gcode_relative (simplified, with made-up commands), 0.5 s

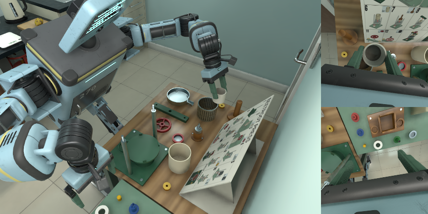R 502 -346 993, 0 0 -100, 0 -100 0, 110. L 610 244 967, 43 -9 -90, -21 -98 0, 51. Base. Camera 830 -473 1578, -43 58 -69, 82 58 -3

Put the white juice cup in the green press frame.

T2 G91 G1 X-104.0 Y-92.2 Z-16.1 A0.1 B0.0 C-5.5 S45.3
